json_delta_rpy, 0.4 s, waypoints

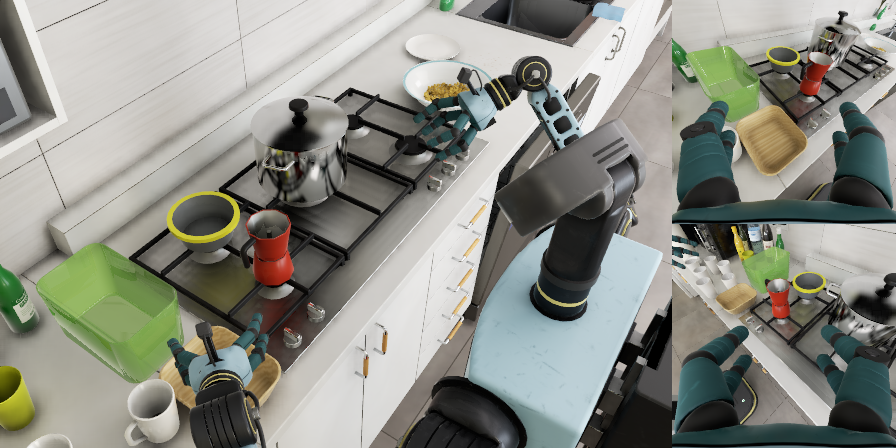R 425 -374 343, 58 63 -52, 72 -70 -5, 75, tips 19 -45 131, 19 47 131, -19 47 131, -19 -47 131. L 468 202 275, 67 -59 -44, -62 -78 10, 112, tips 19 66 131, 19 -66 131, -19 -66 131, -19 66 131. Camera -15 560 1067, 43 -59 -69, -82 -58 -1

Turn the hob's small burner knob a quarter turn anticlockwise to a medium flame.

{"right": {"position": {"x": 26.1, "y": 97.8, "z": -66.2}, "rotation": {"roll": -4.9, "pitch": 6.9, "yaw": -16.2}, "grip": 0.38, "thumb": {"thumb_x": 0.0, "thumb_y": 19.1, "thumb_z": 0.0}, "index": {"index_x": 0.0, "index_y": -17.1, "index_z": 0.0}, "middle": {"middle_x": 0.0, "middle_y": -17.1, "middle_z": 0.0}, "ring": {"ring_x": 0.0, "ring_y": 17.1, "ring_z": 0.0}}, "left": {"position": {"x": 0.1, "y": 0.5, "z": 0.2}, "rotation": {"roll": -0.1, "pitch": -0.1, "yaw": 0.0}}}
